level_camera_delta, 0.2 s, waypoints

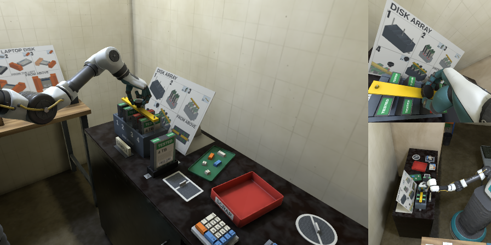R -175 441 959, 0 100 -1, 95 0 32, 29, tips 16 26 124, 24 71 125, 6 70 125, -10 40 65, -21 39 58. Base. Camera 638, 3 48 87, 100 -6 0

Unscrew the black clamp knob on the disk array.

R500499499500441500484t502530489i498482495m500485494r500500497l501501497 B500500500
